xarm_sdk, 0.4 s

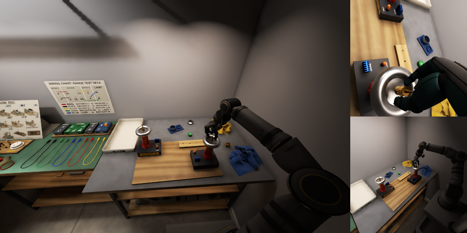R 471 -73 1064, -21 -22 -95, 78 55 -30, 14, tips 13 20 105, 13 58 105, 6 36 62. Base. Head -3 34. Camera 28 153 1512, 82 -5 -56, -6 -100 0
arm.set_servo_cartesian([471.3, -72.8, 1064.0, -162.5, 3.3, 126.2])
arm.set_gripper_position(149)
arm.move_thumb(12.9, 20.5, 104.5)
arm.move_index(13.1, 58.1, 105.1)
arm.move_middle(5.5, 36.4, 61.9)
base.move(0.0, 0.0, 0.0)
head.move(-3.4, 34.3)

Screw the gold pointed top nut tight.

arm.set_servo_cartesian([469.3, -72.6, 1063.3, -162.7, 7.7, 187.0])
arm.move_thumb(12.6, 20.8, 104.5)
arm.move_index(12.2, 57.1, 105.1)
arm.move_middle(5.5, 36.5, 62.0)
head.move(-3.5, 34.3)
